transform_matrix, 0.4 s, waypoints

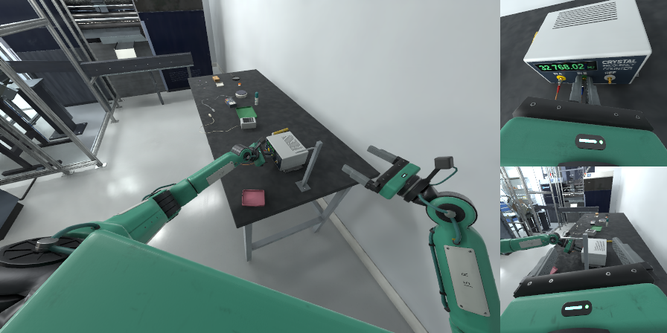R 563 -194 303, 64 77 -7, 77 -63 13, 110. L 780 103 41, 66 -54 -52, -74 -58 -34, 8. Camera 129 21 657, 65 19 -74, 28 -96 0
right matrix: -0.053 0.769 0.637 0.563 0.134 -0.626 0.768 -0.194 0.990 0.126 -0.070 0.303; gripper: 0.110
left matrix: 0.113 -0.742 0.661 0.780 -0.612 -0.576 -0.542 0.103 0.782 -0.343 -0.520 0.041; gripper: 0.008

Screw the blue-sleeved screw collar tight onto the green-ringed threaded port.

right matrix: -0.053 0.769 0.637 0.564 0.135 -0.626 0.768 -0.194 0.989 0.126 -0.070 0.303
left matrix: -0.169 -0.529 0.831 0.776 -0.818 -0.395 -0.418 0.103 0.550 -0.751 -0.366 0.038; gripper: 0.020
